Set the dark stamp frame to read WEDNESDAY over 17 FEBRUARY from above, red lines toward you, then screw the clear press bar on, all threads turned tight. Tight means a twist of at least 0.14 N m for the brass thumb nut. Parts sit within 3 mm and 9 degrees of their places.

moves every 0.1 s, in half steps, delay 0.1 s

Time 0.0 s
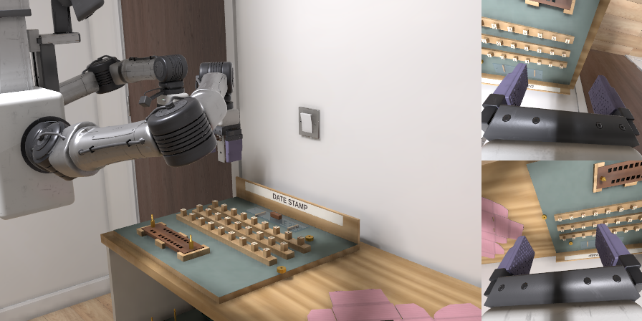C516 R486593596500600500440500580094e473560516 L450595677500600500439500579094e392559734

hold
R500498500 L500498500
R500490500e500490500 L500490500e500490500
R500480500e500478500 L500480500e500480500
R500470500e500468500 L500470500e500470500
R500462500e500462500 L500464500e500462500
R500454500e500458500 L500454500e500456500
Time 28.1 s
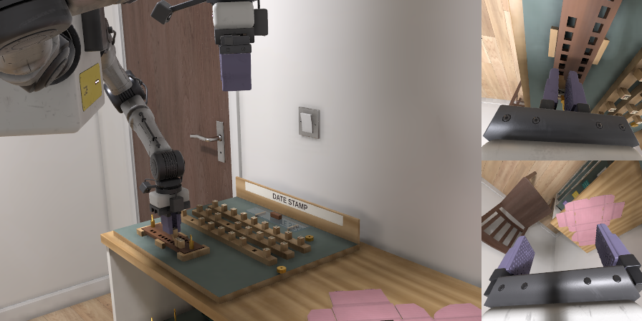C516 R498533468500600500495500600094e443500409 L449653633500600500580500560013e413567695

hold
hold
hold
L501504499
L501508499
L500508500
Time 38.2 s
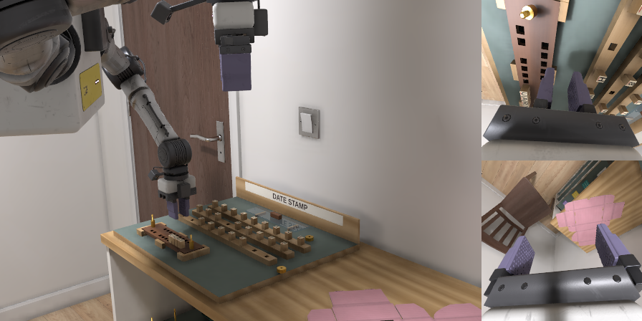C516 R498533468500600500495500600094e443500409 L452651660500600500580500560024e411550702

L525500605
L525500605
L526500603
L523506598
L521516584
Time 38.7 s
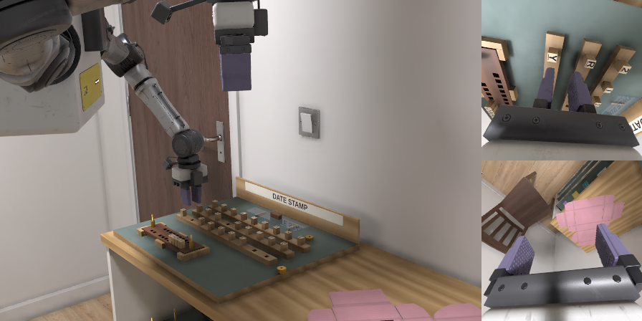C516 R498533468500600500495500600094e443500409 L459652688500600500580500560024e411541705

L514530557
L507540527
L501536507
L497520500
L500506500
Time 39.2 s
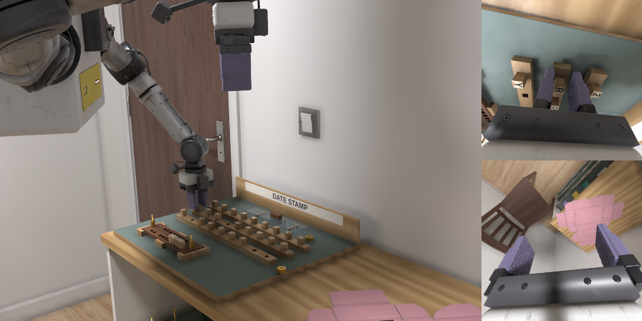C516 R498533468500600500495500600094e443500409 L461659698500600500580500560024e413547703

L500502500
hold
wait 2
L500498500500500500476
hold
hold
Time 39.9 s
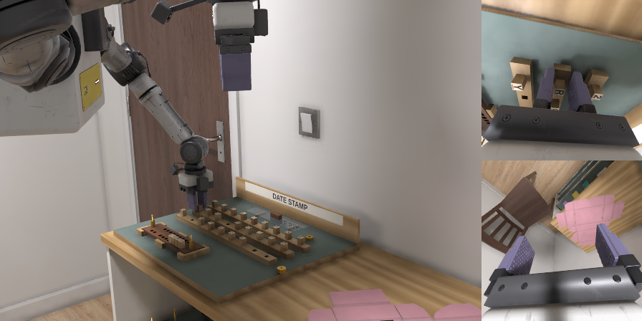C516 R498533468500600500495500600094e443500409 L461660698500600500580500560024e413548703

hold
hold
hold
hold
hold
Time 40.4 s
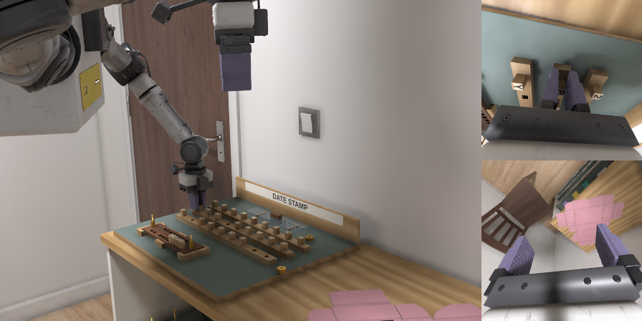C516 R498533468500600500495500600094e443500409 L461660698500600500580500560013e413548703

L500490500
L500472500
L499454493
L495444477
L486452452
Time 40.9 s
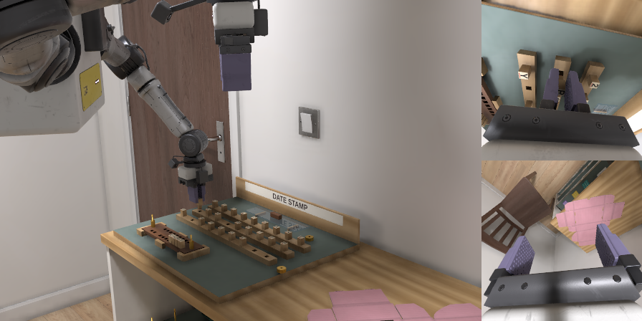C516 R498533468500600500495500600094e443500409 L461653697500600500580500560013e412543705

L479474425500500500500
L475494406
L474500399
L474500399
L472500401
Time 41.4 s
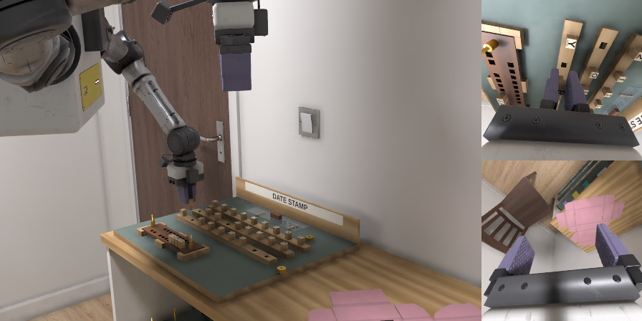C516 R498533468500600500495500600094e443500409 L455647675500600500580500560013e410539705

L472502401
L474502399
L474504402
L477506408e509556480
L478516426
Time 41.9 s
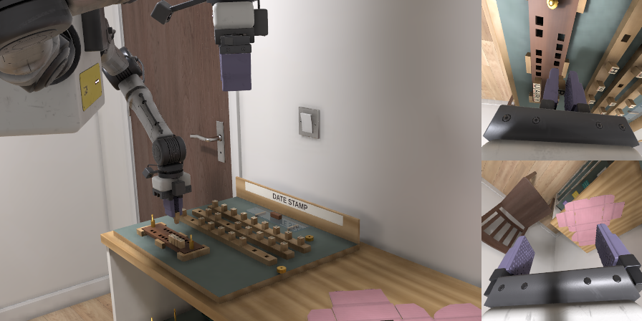C516 R498533468500600500495500600094e443500409 L448648649500600500580500560013e410551702

L481528455
L483530477
L492518491
L499508499
hold
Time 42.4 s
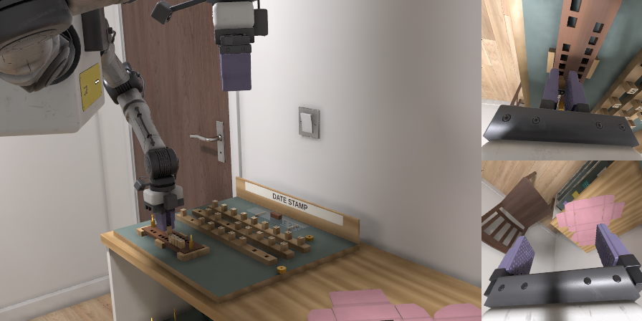C516 R498533468500600500495500600094e443500409 L444653640500600500580500560013e411561698

hold
hold
L500504500
L500510500
L500510500
L500510500
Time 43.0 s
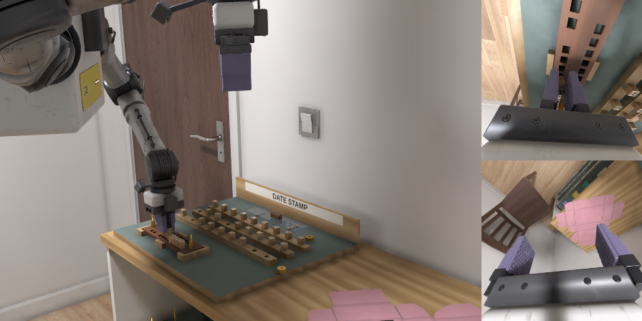C516 R498533468500600500495500600094e443500409 L444655640500600500580500560013e411562698

L500512500
L500514500
L500514500
L500514500
hold
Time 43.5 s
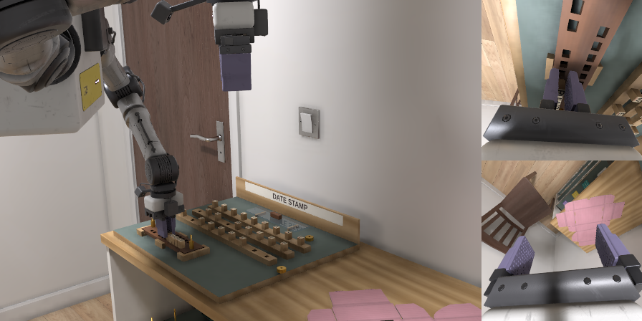C516 R498533468500600500495500600094e443500409 L444658640500600500580500560013e411564697

hold
hold
L500500500500500500511
hold
hold
hold
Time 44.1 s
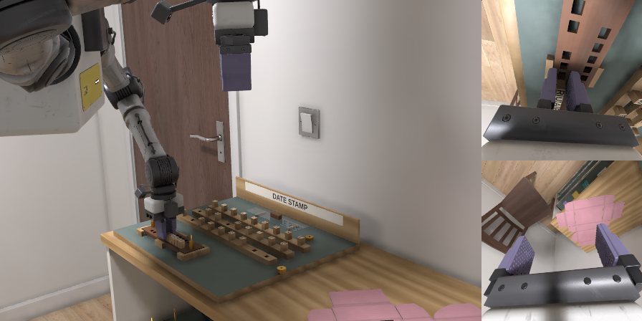C516 R498533468500600500495500600094e443500409 L444659640500600500580500560022e411564696

hold
hold
L501490499
L504470499
L523460495
L555466485
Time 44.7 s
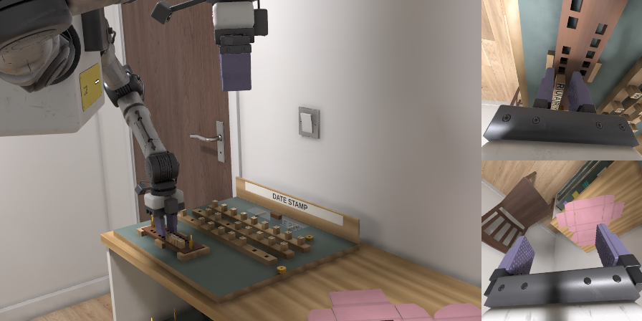C516 R498533468500600500495500600094e443500409 L445655639500600500580500560024e411563697

L584480477
L601492471
L606498471
L608500470
L609500468
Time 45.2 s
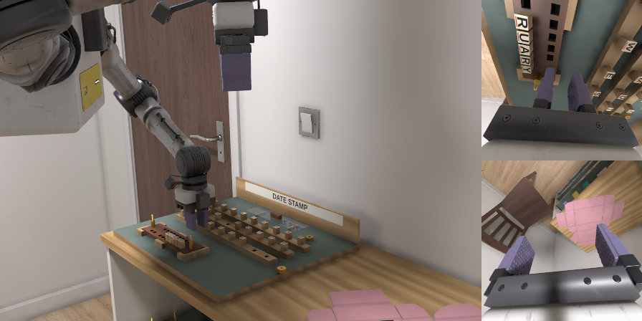C516 R498533468500600500495500600094e443500409 L469651633500600500580500560024e421570692

L609498468
L608498470
L608500470
L608500470
L608500470e578514443
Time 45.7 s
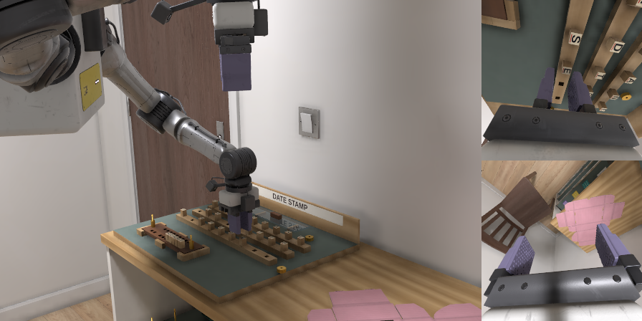C516 R498533468500600500495500600094e443500409 L498651624500600500580500560024e439580679

L602506473
L589516477
L561528482
L530538490
L507536499
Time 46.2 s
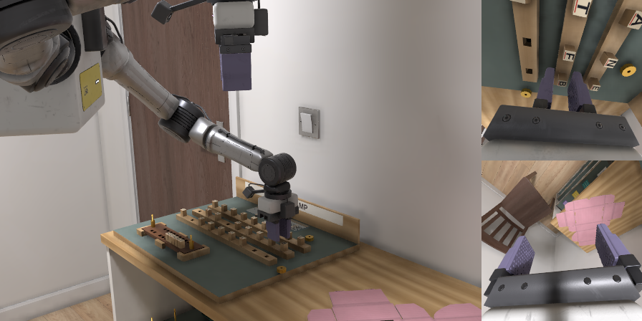C516 R498533468500600500495500600094e443500409 L521655618500600500580500560024e457584664

L497524500
L499510501
hold
hold
L500500500500500500476
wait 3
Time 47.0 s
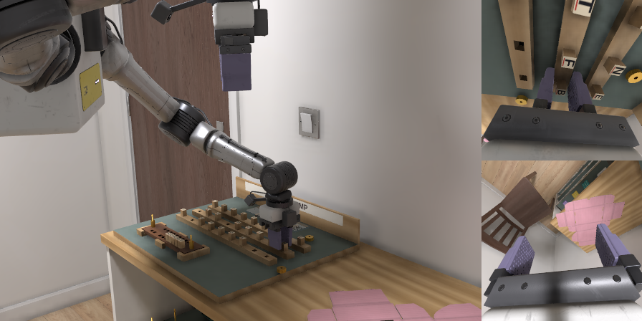C516 R498533468500600500495500600094e443500409 L521660618500600500580500560024e457585661

hold
hold
L500496500
L500480500
L497460500
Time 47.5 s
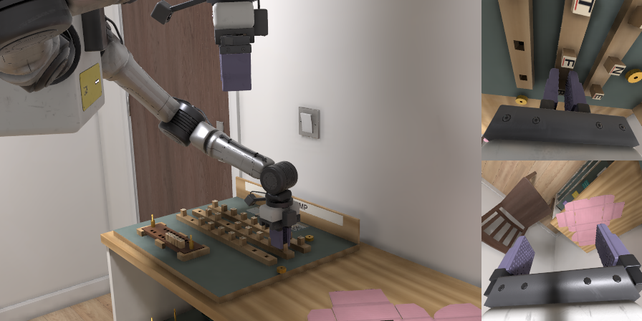C516 R498533468500600500495500600094e443500409 L521660618500600500580500560013e457585661

L483446506
L465446512
L436464524
L415486530
L402498535
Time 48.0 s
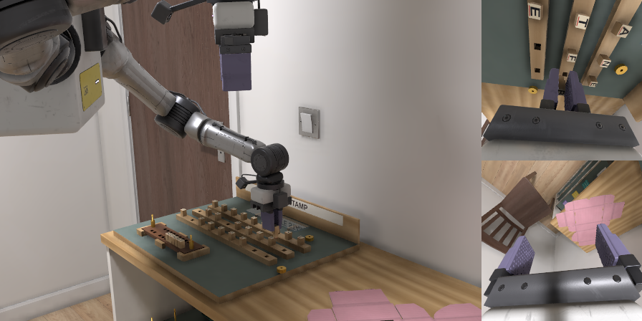C516 R498533468500600500495500600094e443500409 L513648621500600500580500560013e452581671

L401500536
L401500536
L402502535
L402502535
L402500535
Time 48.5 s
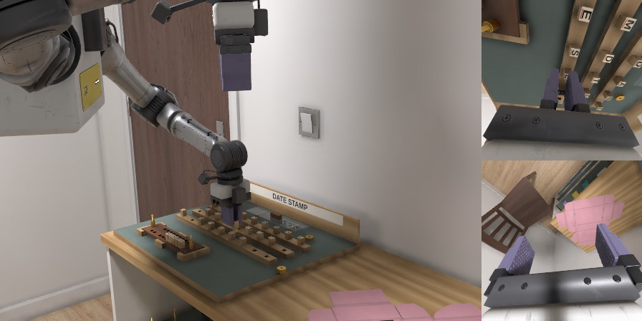C516 R498533468500600500495500600094e443500409 L487647630500600500580500560013e433575686

L401500536
L401502536
L402502535
L404502533
L408504532
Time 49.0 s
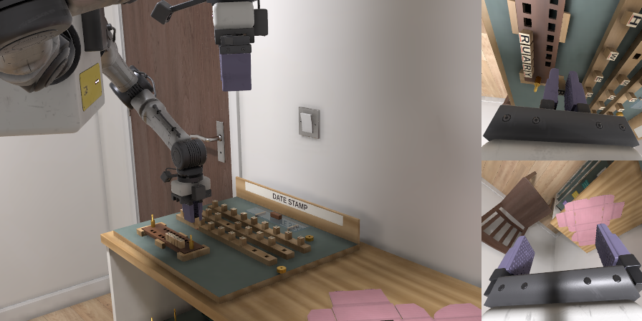C516 R498533468500600500495500600094e443500409 L460648640500600500580500560013e417563697

L415510528
L441522508
L469530488e496516493
L489526486e503520492
L497514494
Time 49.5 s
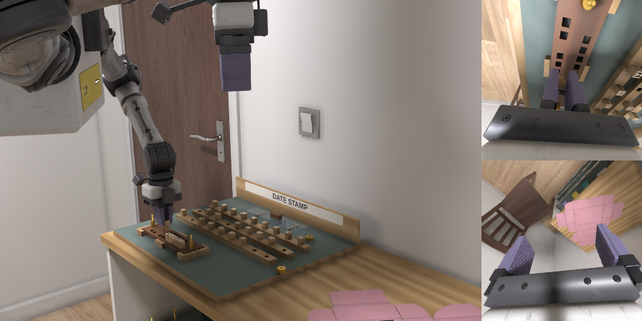C516 R498533468500600500495500600094e443500409 L442652644500600500580500560013e409556700

hold
hold
L501500499
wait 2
L500504500
L500510500
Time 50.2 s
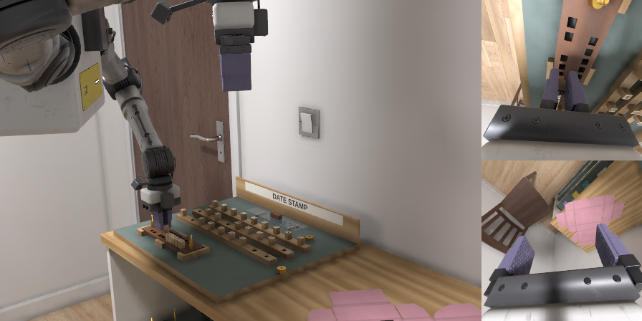C516 R498533468500600500495500600094e443500409 L442654643500600500580500560013e410558699

L500512500
L500510500
L500510500
L500514500
L500516500
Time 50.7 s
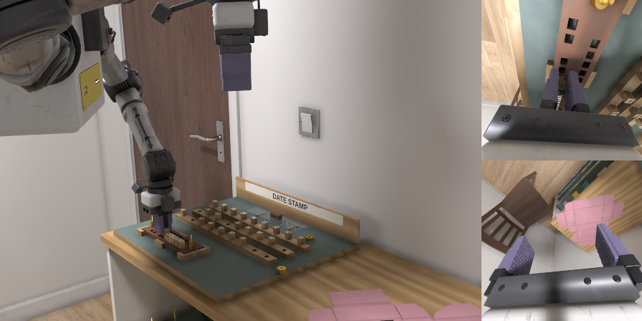C516 R498533468500600500495500600094e443500409 L442656643500600500580500560013e410560699

L500514500
L500508500
hold
hold
L500500500500500500511
hold
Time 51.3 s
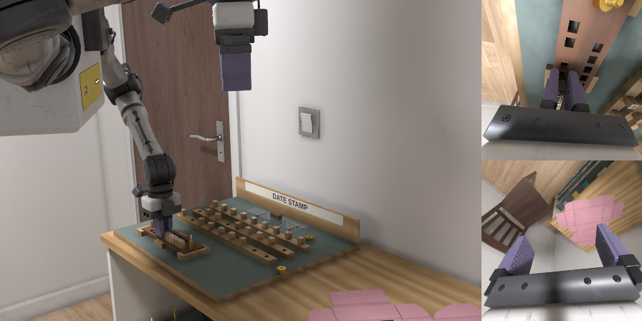C516 R498533468500600500495500600094e443500409 L442659643500600500580500560013e410562698

hold
hold
hold
hold
L500490500
L503472500
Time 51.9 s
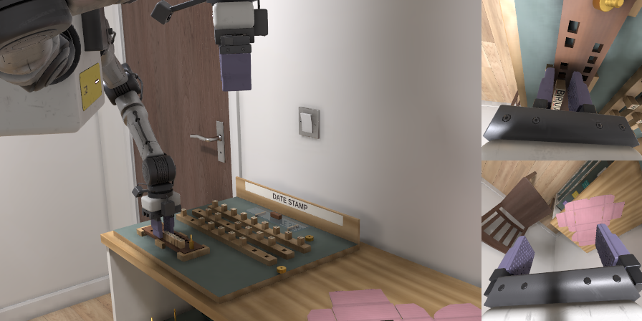C516 R498533468500600500495500600094e443500409 L442659643500600500580500560024e410562698

L520462503
L547466510
L573478515
L592490516
L602498518
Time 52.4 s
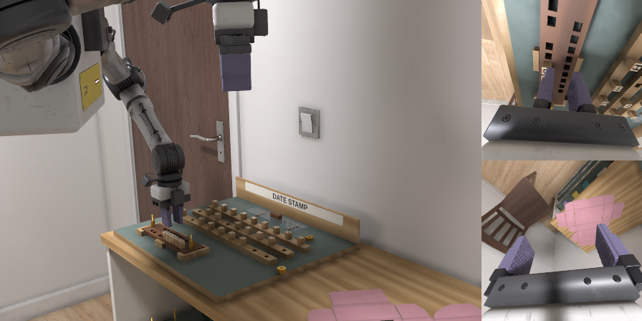C516 R498533468500600500495500600094e443500409 L451652645500600500580500560024e413558699

L605500518
L595506516
L581518513
L555530510
L527538504
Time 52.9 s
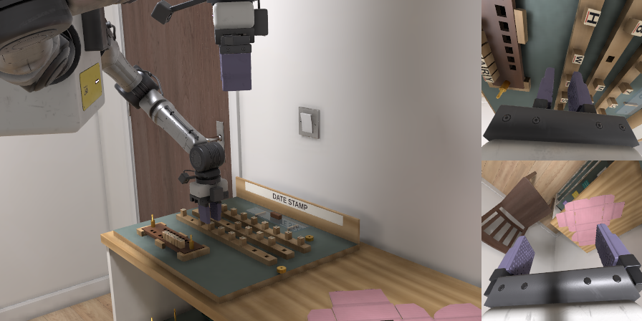C516 R498533468500600500495500600094e443500409 L476653649500600500580500560024e423565695

L506534500
L499520499
L499508501
hold
L500500500
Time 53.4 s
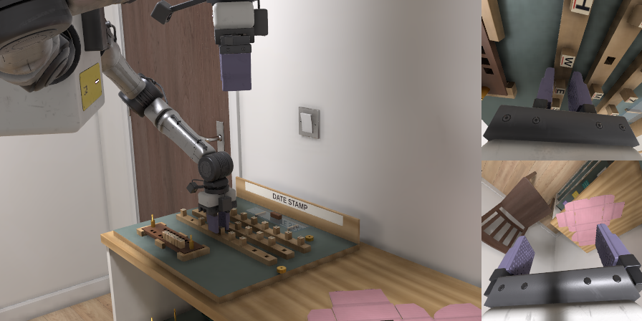C516 R498533468500600500495500600094e443500409 L479660650500600500580500560024e425569692

hold
hold
L500500500500500500476
hold
hold
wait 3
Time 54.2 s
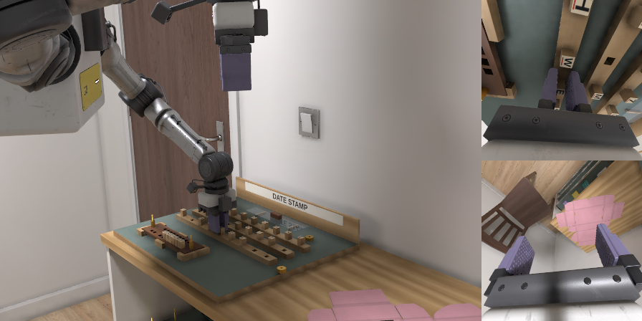C516 R498533468500600500495500600094e443500409 L479660650500600500580500560014e425569692

hold
hold
L500488500
L500468500
L490452501
L470444501
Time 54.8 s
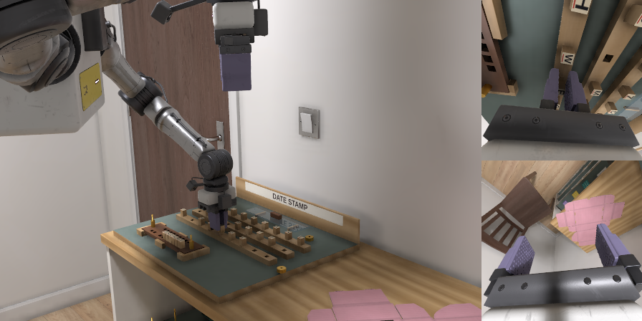C516 R498533468500600500495500600094e443500409 L479657649500600500580500560013e425568693

L443454500
L417476498
L398494496
L393500496
L395504496
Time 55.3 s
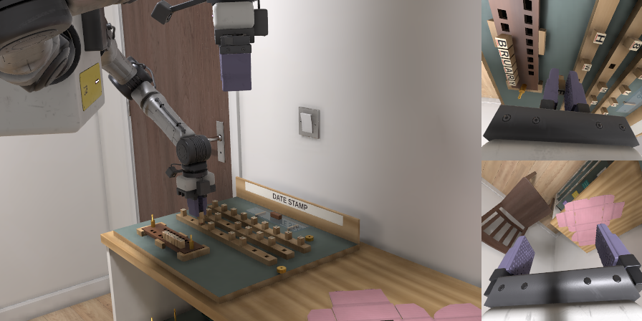C516 R498533468500600500495500600094e443500409 L462647649500600500580500560013e416557700

L400508498
L421516494
L452528485
L480530483
L493520490
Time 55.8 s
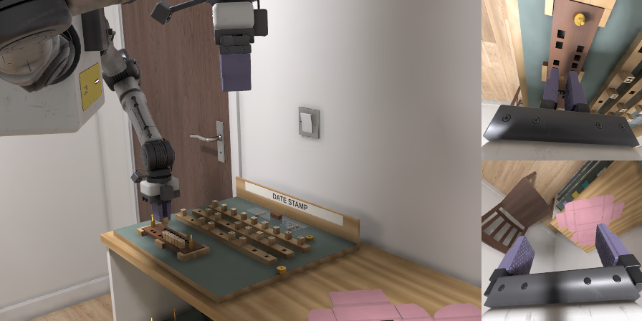C516 R498533468500600500495500600094e443500409 L440651648500600500580500560013e408553702

L499508499
hold
hold
hold
L500504500
L501510499
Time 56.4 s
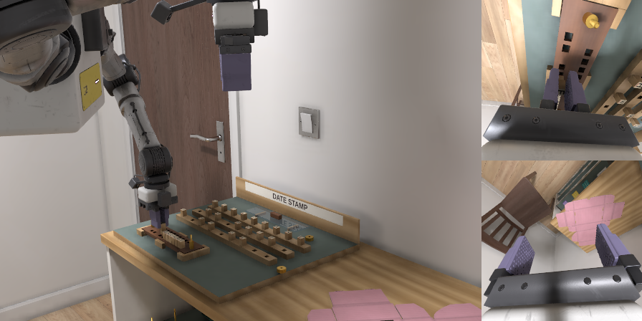C516 R498533468500600500495500600094e443500409 L439654646500600500580500560013e408555701

L501512499
L500510500
L499510501e507504499
L500514500
L501516499
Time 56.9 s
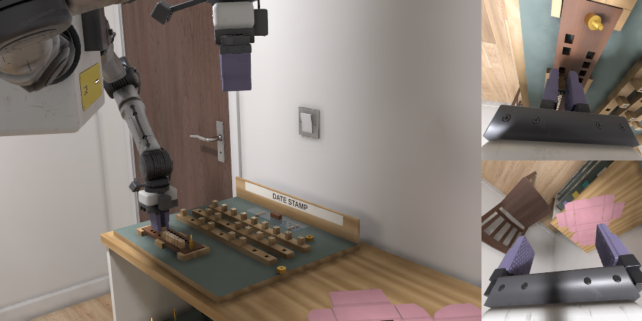C516 R498533468500600500495500600094e443500409 L439656646500600500580500560013e409557700

L500514500
L500508500
hold
hold
L500502500500500500511
hold
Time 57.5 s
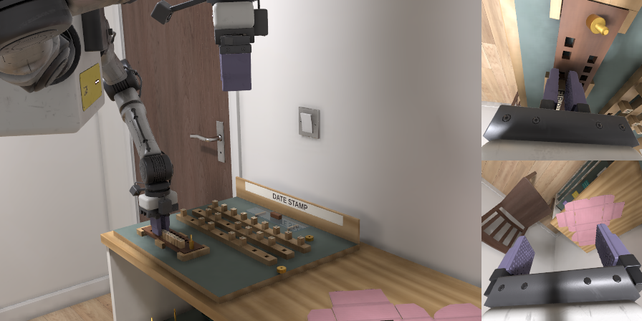C516 R498533468500600500495500600094e443500409 L439659646500600500580500560013e409559699

hold
hold
hold
hold
L500488500
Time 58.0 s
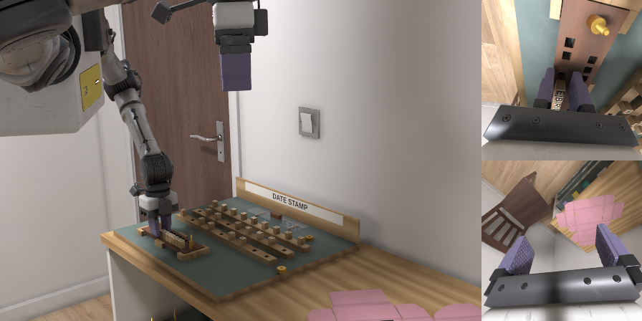C516 R498533468500600500495500600094e443500409 L439659646500600500580500560024e409559699

L501470501
L518462513
L542466531
L565478546
L579490557
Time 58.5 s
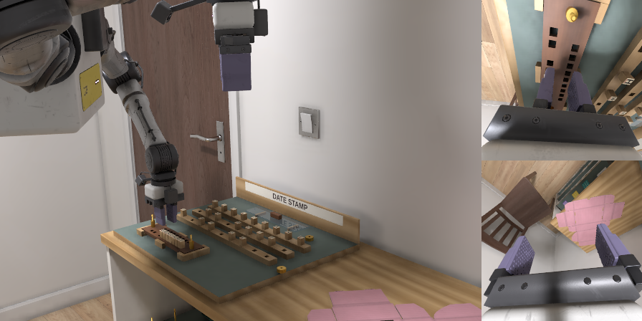C516 R498533468500600500495500600094e443500409 L445652650500600500580500560024e410553701

L584498560
L586500564
L587500563
L587500563
L587500563
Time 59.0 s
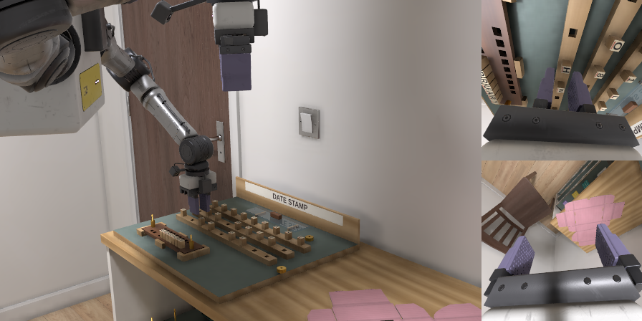C516 R498533468500600500495500600094e443500409 L468651667500600500580500560024e416552702

L586500564
L580506559
L569516550
L548530534
L524538516
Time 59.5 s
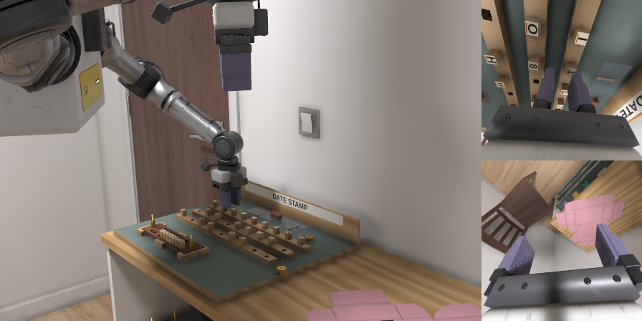C516 R498533468500600500495500600094e443500409 L489654682500600500580500560024e424558698

L506534503
L497522500
L499508501
hold
hold
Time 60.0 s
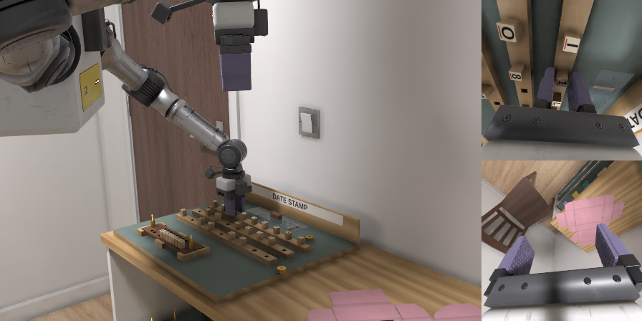C516 R498533468500600500495500600094e443500409 L491660683500600500580500560024e427563695

L500500500500500500476
hold
hold
hold
L500500500
hold
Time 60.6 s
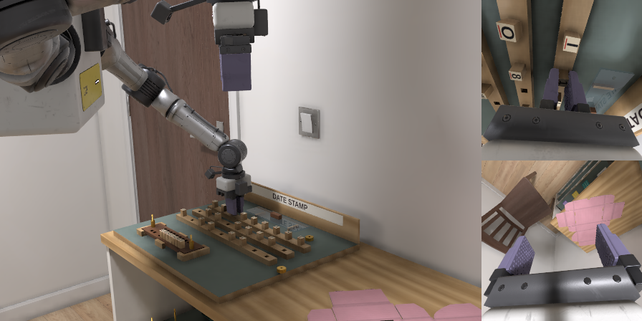C516 R498533468500600500495500600094e443500409 L490660683500600500580500560013e427563695

L500490500
L500470500
L490450496
L475442488
L449454477
L425476464
